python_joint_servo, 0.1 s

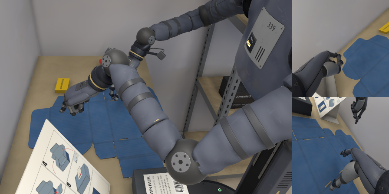R joints 9 56 -32 111 58 -49 -9, 445 -243 74, -1 1 -100, 74 67 0, 96, tips 15 -12 123, 24 105 124, 6 106 125, -10 40 67, -22 39 59. L joints 46 6 -57 87 11 -87 56, 584 -23 152, 0 0 -100, -100 0 0, 0, tips 33 -78 94, 28 -106 124, 5 -40 64, -10 -37 59, -22 -38 55. Torso joints 792. Base. Camera 457 594 723, -9 -78 -63, -100 4 8
right.servo_j([0.162, 0.976, -0.556, 1.944, 1.008, -0.855, -0.157])
right.gripper.move(0.096)
right.move_thumb(0.015, -0.012, 0.123)
right.move_index(0.024, 0.105, 0.124)
right.move_middle(0.006, 0.106, 0.125)
right.move_ring(-0.010, 0.040, 0.067)
right.move_little(-0.022, 0.039, 0.059)
left.servo_j([0.806, 0.112, -0.994, 1.517, 0.196, -1.511, 0.974])
left.gripper.move(0.000)
left.move_thumb(0.033, -0.078, 0.094)
left.move_index(0.028, -0.106, 0.124)
left.move_middle(0.005, -0.040, 0.064)
left.move_ring(-0.010, -0.037, 0.059)
left.move_little(-0.022, -0.038, 0.055)
torso.move(0.792)
base.move(0.000, 0.000, 0.000)

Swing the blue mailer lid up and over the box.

right.servo_j([0.201, 1.149, -0.643, 1.892, 1.223, -0.715, -0.242])
right.move_index(0.024, 0.106, 0.124)
right.move_middle(0.005, 0.106, 0.125)
right.move_little(-0.021, 0.039, 0.059)
left.servo_j([0.806, 0.112, -0.994, 1.518, 0.196, -1.513, 0.974])
left.move_thumb(0.033, -0.078, 0.095)
left.move_index(0.029, -0.110, 0.122)
left.move_ring(-0.009, -0.038, 0.059)
left.move_little(-0.022, -0.037, 0.055)
torso.move(0.791)
